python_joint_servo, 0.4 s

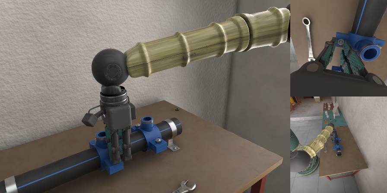R joints 98 29 78 102 95 80 -13, 719 -1 97, 0 0 -100, 100 -9 0, 22. Torso joints 600. Camera 250 182 453, 80 -46 -37, -51 -86 -4
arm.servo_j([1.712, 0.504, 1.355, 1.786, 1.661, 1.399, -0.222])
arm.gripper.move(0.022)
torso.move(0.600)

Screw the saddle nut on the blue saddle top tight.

arm.servo_j([1.710, 0.502, 1.355, 1.778, 1.661, 1.399, -0.367])
arm.gripper.move(0.009)
